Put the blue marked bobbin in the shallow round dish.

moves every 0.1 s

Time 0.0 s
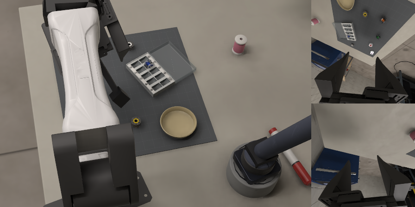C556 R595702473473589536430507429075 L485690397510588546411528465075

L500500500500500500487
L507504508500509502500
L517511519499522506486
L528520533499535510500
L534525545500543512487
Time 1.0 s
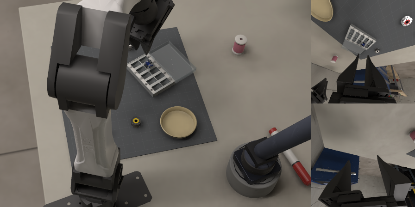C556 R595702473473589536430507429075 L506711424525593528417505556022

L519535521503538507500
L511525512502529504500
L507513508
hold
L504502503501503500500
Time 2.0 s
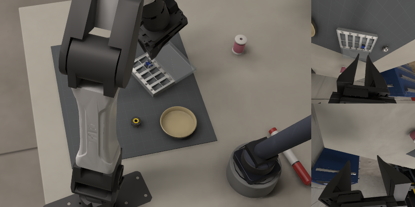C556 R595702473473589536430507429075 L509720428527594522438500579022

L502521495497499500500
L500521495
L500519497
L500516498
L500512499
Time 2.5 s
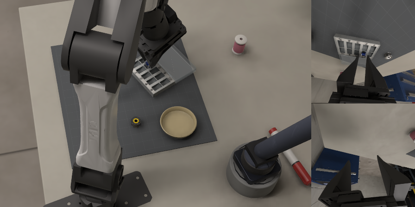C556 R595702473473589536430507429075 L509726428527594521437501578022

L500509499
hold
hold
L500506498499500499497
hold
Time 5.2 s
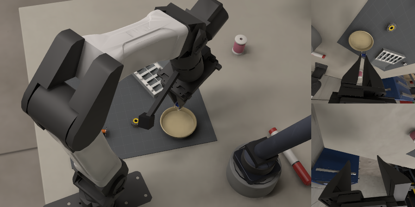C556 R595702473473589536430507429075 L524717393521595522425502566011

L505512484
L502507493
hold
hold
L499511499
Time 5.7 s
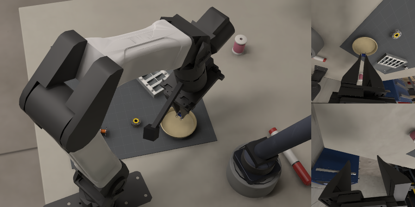C556 R595702473473589536430507429075 L525719390520595522423501564011

L499520498
L499524499
L500521500
L500515500
hold
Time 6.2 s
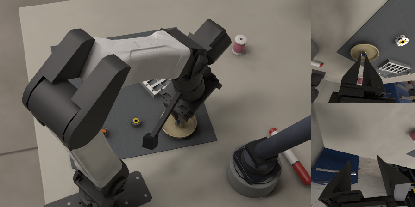C556 R595702473473589536430507429075 L525726390521595523423501564011

hold
L498505499499499501519
hold
hold
hold
L498502498
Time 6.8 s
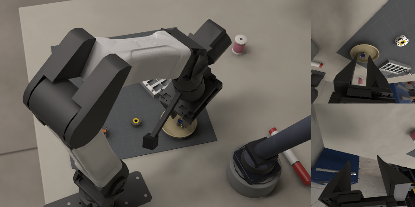C556 R595702473473589536430507429075 L525726390521595523423501564030

L497487496
L494470492
L489452488
L487442486
L484446483
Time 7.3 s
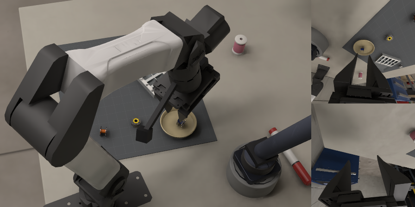C556 R595702473473589536430507429075 L521712386520596522423502564030

L483456483
L487472487501500500500
hold
hold
hold
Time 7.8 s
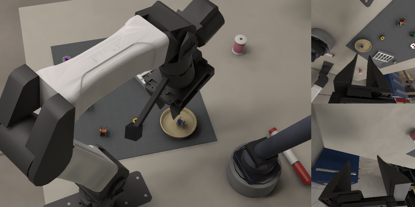C556 R595702473473589536430507429075 L517704381520596522423501564030

hold
hold
hold
hold
hold
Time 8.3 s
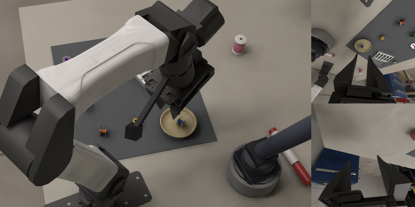C556 R595702473473589536430507429075 L517704381520596522423501564030

hold
hold
hold
hold
hold
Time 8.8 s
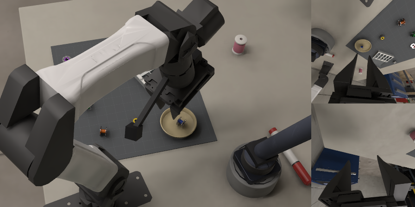C556 R595702473473589536430507429075 L517704381520596522423501564030

done
